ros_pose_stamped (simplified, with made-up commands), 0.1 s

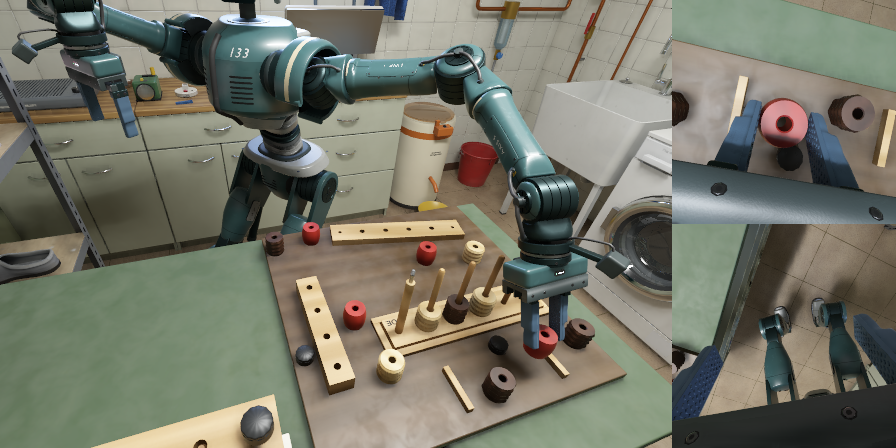R 416 21 268, 0 0 -100, 0 -100 0, 110. L 253 821 98, 27 37 -89, 81 -59 0, 38. Base. Camera 706 734 544, -66 -44 -61, -58 81 4
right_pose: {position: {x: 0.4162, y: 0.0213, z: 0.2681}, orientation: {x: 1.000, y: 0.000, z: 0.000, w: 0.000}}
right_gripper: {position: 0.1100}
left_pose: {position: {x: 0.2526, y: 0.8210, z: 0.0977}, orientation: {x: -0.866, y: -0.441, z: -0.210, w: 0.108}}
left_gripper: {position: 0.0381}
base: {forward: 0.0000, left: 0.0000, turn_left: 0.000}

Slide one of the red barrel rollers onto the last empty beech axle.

right_pose: {position: {x: 0.4160, y: 0.0212, z: 0.2684}, orientation: {x: 1.000, y: 0.000, z: 0.000, w: 0.000}}
left_pose: {position: {x: 0.2310, y: 0.8058, z: 0.1417}, orientation: {x: -0.866, y: -0.441, z: -0.210, w: 0.105}}
left_gripper: {position: 0.0283}
base: {forward: -0.0001, left: 0.0000, turn_left: 0.000}
